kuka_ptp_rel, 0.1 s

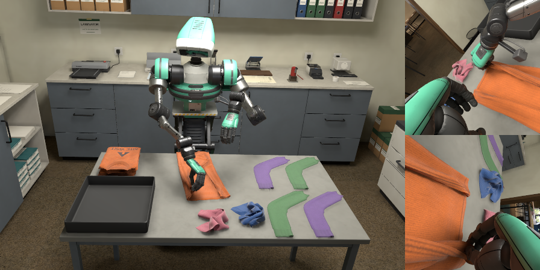R joints 60 2 -47 42 41 -47 -48, 688 -24 56, 39 -27 -88, 42 90 -9, 0, tips 17 48 121, 21 60 126, 4 55 124, -12 53 122, -28 54 109. L joints 41 30 -24 112 43 -96 13, 501 142 225, -4 2 -100, -90 43 5, 37, tips 15 -21 125, 21 -73 125, 4 -73 125, -13 -73 122, -28 -75 110. Torso joints 318. Base. Camera 2068 -86 1012, -90 6 -44, 5 100 3

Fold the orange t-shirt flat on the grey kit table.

R: PTP_REL {A1 1.34, A2 -2.54, A3 -0.10, A4 -4.80, A5 0.19, A6 1.24, A7 -1.04}
L: GRIP(36.5)
